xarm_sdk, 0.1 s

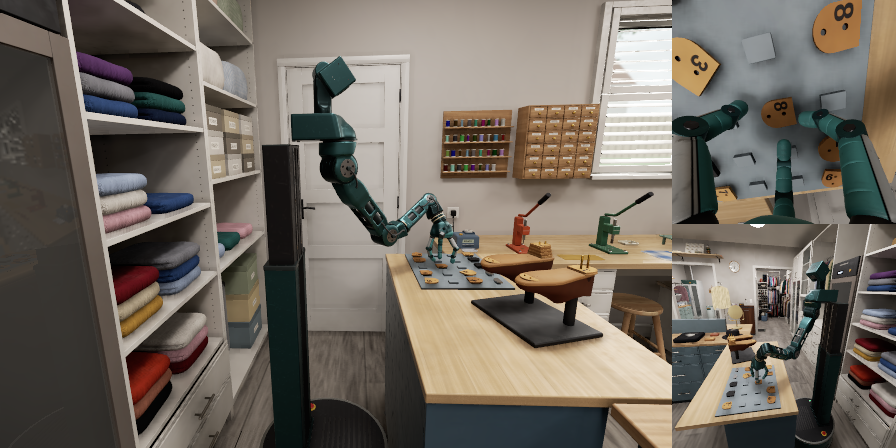R 497 232 975, 0 0 -100, -75 67 0, 56, tips 0 -56 153, 25 14 153, -22 12 153. Base. Camera 141 -1209 1433, -6 98 -21, 100 6 -2
arm.set_servo_cartesian([497.1, 231.6, 975.1, 179.9, -0.1, -131.7])
arm.set_gripper_position(325)
arm.move_thumb(0.0, -55.8, 152.9)
arm.move_index(25.0, 14.4, 152.6)
arm.move_middle(-21.6, 12.5, 152.8)
base.move(0.0, 0.0, 0.0)

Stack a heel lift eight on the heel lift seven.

arm.set_servo_cartesian([497.1, 231.7, 952.0, 179.9, -0.2, -131.7])
arm.set_gripper_position(324)
arm.move_index(25.7, 14.9, 152.6)
arm.move_middle(-22.2, 12.2, 152.9)
